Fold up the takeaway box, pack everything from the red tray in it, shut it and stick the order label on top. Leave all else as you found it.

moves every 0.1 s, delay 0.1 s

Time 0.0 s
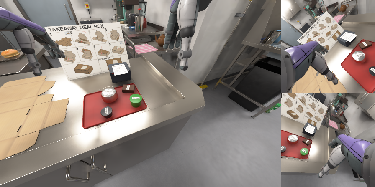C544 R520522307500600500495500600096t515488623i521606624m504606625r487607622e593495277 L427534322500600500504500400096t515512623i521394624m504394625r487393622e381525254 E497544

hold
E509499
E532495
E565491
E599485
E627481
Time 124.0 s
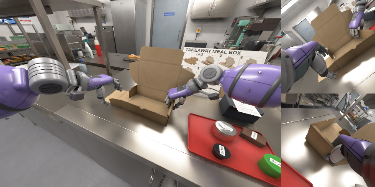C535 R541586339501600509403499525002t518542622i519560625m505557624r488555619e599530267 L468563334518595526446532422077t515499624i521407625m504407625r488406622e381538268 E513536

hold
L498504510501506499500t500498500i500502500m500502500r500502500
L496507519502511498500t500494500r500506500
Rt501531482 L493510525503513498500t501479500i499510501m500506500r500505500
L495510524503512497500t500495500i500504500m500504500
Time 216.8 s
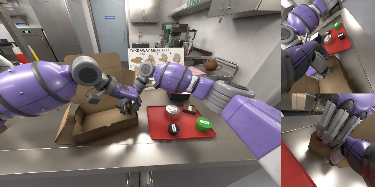C534 R489588338506600503409507460016t515533624i521564626m503564625r487563622e566545308 L488571322499600509408502462033t515477624i521430625m504429625r488429622e405540271 E486534

Li501491502
Rt500497500
Rt500498500
hold
hold
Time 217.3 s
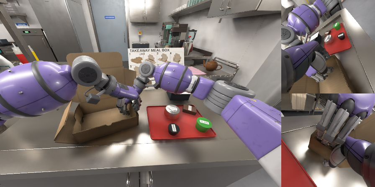C534 R489587338506600503408507460033t515523624i521571626m503571625r487572621e566545308 L488571322499600509408502462034t515477624i521428626m504429625r488429622e405540271 E486534

R500498502
R500483505499500501500 Li501494501
R499467508498500504500e498484502
R500458509497502506500
R503460509496505507500t500497500i500503500m501502500r500502500 Li501497500
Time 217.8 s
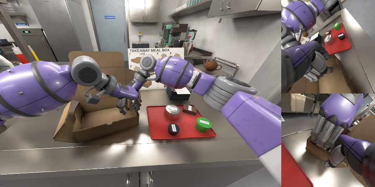C534 R488579340502600501408503460034t515522624i521571626m503571625r487572621e566542309 L488571322499600509408503462035t515478624i521426626m504429625r488429622e405540271 E486534

R513475510492509505500t500492500i500508500m501508500r500508500
R523492513488512503500t500490500i500510500m500510500r500510500 Li501499500
R529503514486513501500 Li501498501
R528505514486514501500
R520507513486514501500
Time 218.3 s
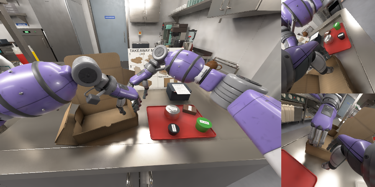C534 R497570345495599484403491478054t515513624i521581626m504581625r487582621e570540308 L488571322499600509408502462033t515478624i521430624m504429625r488429622e405540271 E486534

R511510513485514502500 Li501494502
R505512512485514502500
R503513512486513502500 Li501493502
R502513512486513502500
R502514512486514502500e496506501 Li500493502
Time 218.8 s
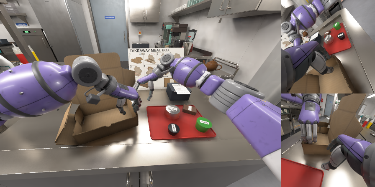C534 R502575350485591462401486505055t515512624i521582626m504582625r487583621e570544307 L488571322499600509408502462033t515478624i521430625m504429625r488429622e405540271 E486534

R500513513486514503500 Li500492502
R497511514487515503500
R490510515487515504500 Li501492502
R485508517488516504500 Li501492502
R483507518489516504500
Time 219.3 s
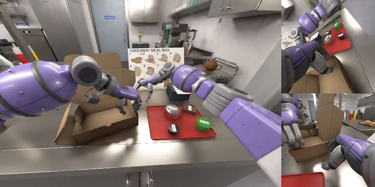C534 R499580356468579447407485534055t515512624i521582626m504582625r487583621e566547308 L488571322499600509408502462034t515478624i521429625m504429625r488429622e405540271 E486534

R482507516490515503500
R475505506493509502500 L499512500
R470502496497504501500
R477501491
R493501493
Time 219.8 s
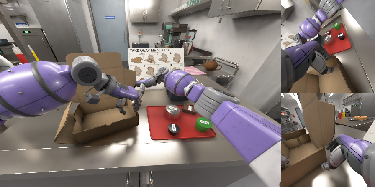C534 R487581359456571445415487551055t515512624i521582626m504582625r487583621e560551309 L488571322499600509408503462034t515478624i521428626m504429625r488429622e405540271 E486534

R503501495
R503500495
R502501495e511499497
R502501495 Li501494501
hold
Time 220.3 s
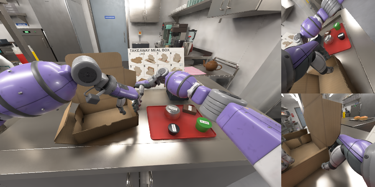C534 R487581355455571445415486551056t515512624i521583626m504582625r487583621e565552307 L488571322499600509408503462034t515478624i521429626m504429625r488429622e405540271 E486534

Ri500497500
hold
Ri500495500
hold
Ri500495499
Ri501494499 Li501494500
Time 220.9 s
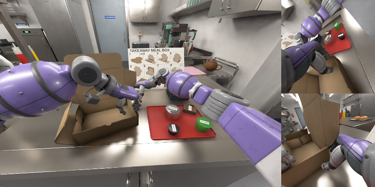C534 R487581355455571445415486552056t515512624i521584626m504582625r487583621e566552307 L488571322499600509408503462034t515478624i521428626m504429625r488429622e405540271 E486534

L499513500i501495500
L499514500
Ri500495500 L499514499
L498515499i501496502
Ri500494500
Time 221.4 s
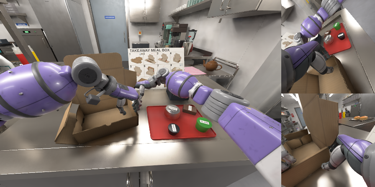C534 R487581355455571445415486552056t515512624i521583625m504582625r487583621e566552307 L488571322499600509408503462034t515478624i521428624m504429625r488429622e405540271 E486534

hold
hold
Ri501495500
Ri501495501 L498514500
L498512500i501494503
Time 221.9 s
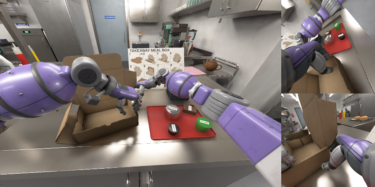C534 R487581355455571445415486552055t515512624i521582625m504582625r487583621e566552307 L488571322500600510408503462034t515478624i521429625m504429625r488429622e405540271 E486534

L499510500
L499509500
L499508501i501493501
Ri500495499 L499506501
L500504501
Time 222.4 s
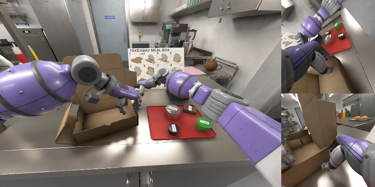C534 R487581355455571445415486552055t515512624i521581626m504582625r487583621e566552307 L488571322499600509408502462034t515478624i522429626m504429625r488429622e405540271 E486534

Ri500496499 L500503500i500494501
L500501500
L500500500i499498500
Ri500499500 L501499501i499502499
Ri500502500 Li499505498
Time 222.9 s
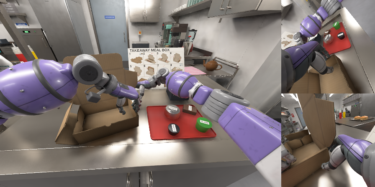C534 R487581355455571445415487551053t515512624i521578625m504582625r487583621e566552307 L488571322497600508408500462037t515478624i522423627m504429625r488429622e406539271 E486534

Ri500503500 L500499500
Ri500503500
Li500501500
R508500504 L492493498500500499500t500507500i500494500m500494500r500493500e492494494
R522499511 L476480493501500498500t500512500i500489500m500488500r500488500
R529497510503499499500 L461474490503500496500t500516500i500484500m500484500r500485500
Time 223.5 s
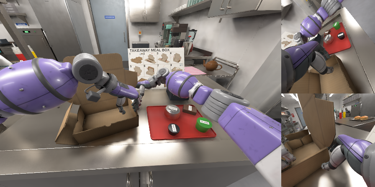C534 R487581355456571445415486551055t515512624i521581625m504582625r487583621e566552307 L488570322497600508408500462035t515478624i521428625m504428625r488428622e405538271 E486534

R527495499507496497500 L452479490505501494500t500512500m500488500r500488500
R523492489512493494500 L447484490505502492500
R519491482514492493500 L446486490505502492500
R515489480515492492500 L446487491506501491500t500503500i500498500m500498500r500498500e471506454
R510486480515493492500e526484491 L447491492506501489500t500508500i500492500m500492500r500493500e474507453
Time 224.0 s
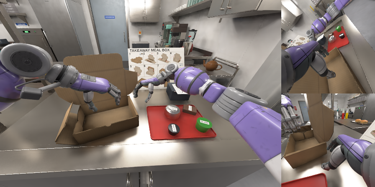C534 R501579354464581453411485543055t515512624i521581625m504582625r487583621e576549304 L464559317508598516408513464069t515495624i521411625m504411625r487410622e389539253 E486534

R504482480515493492500 L449495493507501487500t500508500i500492500r500492500
R500480480515494492500 L451500494507502485500
R494482480515494491500t500505500i500496500m500495500r500495500 L452504495507501483500
R485484479515495491500 L452505496507501482500
R472489478514495491500t500505500i500497500m500499500 L456509496507501483500
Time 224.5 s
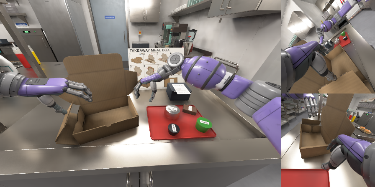C534 R503571345482595474405490529053t515513624i521580625m504581625r487582621e586541300 L439557314532591528413540469086t515504624i521403625m504403625r487402622e379544230 E486534

R460493477514496491500t501516497i499491499m500497499 L462516496507502484500
R453498477513497492500t500503500i500498500m500499500e475484513 L473529496506504485500e501516488
R452504476512498493500t500497500i500501500 L486544497506505486500e505525495
R457513477508498495500i500504501 L495542498505504490500e507528500
R464525480 L500525499502502495500
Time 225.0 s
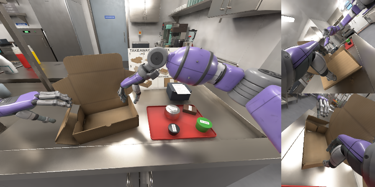C534 R485569334498600497402499521040t515521624i521575625m504577625r487578621e577533305 L423567313557574535427566479086t515504624i521403625m504403625r487402622e379553221 E486534

R476537486
R489547493
R497545498 L504503502500500500500
R500531500 L510509504500500499500e505512504
R500516500 L514507505e507516505
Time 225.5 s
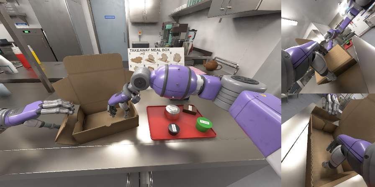C534 R474587328500600499402500520045t515517624i521577626m504577625r487578621e570541307 L424573312561571536430569482086t515504624i521403625m504403625r487402622e380558222 E486534

R501507500 L515498505e506513506
L513490505500500501500t500497500i500502500m500501500r500503500e503505506
R501505500t500499501 L513489506498500503500t501490501i500505501m500503500
L512491507496500504500t501480501i500511501m500506500r500506500
L511495506494500505500t501468499i500517501m500509500
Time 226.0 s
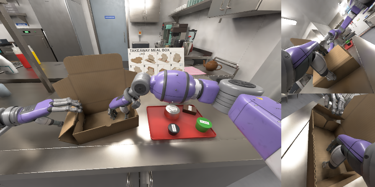C534 R474590328499600500402499520044t515517624i521576625m504577625r487578621e570543307 L431572315561572535430569481082t515501624i521405626m504404625r487404622e382563225 E486534

Ri501501500 L509498506493500507500t501472498i500515500m500508500
L507500505492500508500t500511499i500495499m500501500r500502500
L506501505492500509500i500492499m500501500r500504500
L506502505492500510500t499523499m500499500
Ri500501500 L505502504492501509500t499509498i500501499m500503500r500504500
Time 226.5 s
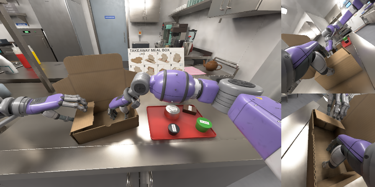C534 R474590328500600500402500520044t515517625i521577625m504577625r487578621e570543308 L435572317551583525422556474063t515490625i521414626m504412625r488410622e383559231 E486534

Rt499498500 L505501504492501509500i500502500
L504501503493500507500t500497500i500502500m500501500
L501500502497500504500t501478501i500509500m500504500r500505500
Lt502464498i500517499m500508499
L500500500t502467497
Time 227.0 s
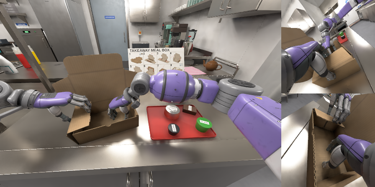C534 R474590328500600500402500520044t515517624i521577625m504577625r487578621e570543307 L436573318539591514415542468064t515495624i521417625m504415625r488415622e383555237 E486534

Rt499498500 Lt499509500i500492500m500497500r500497500
Lt499517500i500486501
Lt500520500
Rt501500500 Lt500512499
hold
